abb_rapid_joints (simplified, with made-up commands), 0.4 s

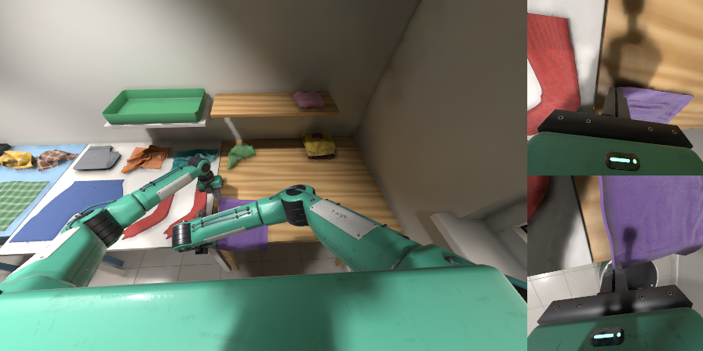R joints 54 -16 -107 74 49 -90 99, 370 193 41, 17 -20 -96, 1 -98 21, 3. L joints 45 31 -64 73 68 -78 35, 601 199 41, -13 -20 -97, 3 -98 20, 3. Torso joints 809. Base. Head -3 52. Camera 131 -1 793, 62 -3 -79, -5 -100 0
T_ROB_R: MoveAbsJ [53.6,-15.9,-106.8,74.4,49.0,-90.0,98.8], v10, fine, tool0;
T_ROB_R: g_MoveTo 2.7;
T_ROB_L: MoveAbsJ [45.3,31.3,-64.1,73.3,68.5,-78.4,35.1], v10, fine, tool0;
T_ROB_L: g_MoveTo 2.5;
Set_torso [808.5];
Set_base [0.0,0.0,0.0];
Set_head [-2.9,51.6];

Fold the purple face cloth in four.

T_ROB_R: MoveAbsJ [53.7,-16.9,-107.0,72.3,49.3,-89.6,96.5], v30, fine, tool0;
T_ROB_R: g_MoveTo 0.2;
T_ROB_L: MoveAbsJ [45.1,31.9,-63.2,71.8,69.0,-78.0,34.7], v50, fine, tool0;
T_ROB_L: g_MoveTo 0.6;
Set_base [-0.2,0.0,0.0];
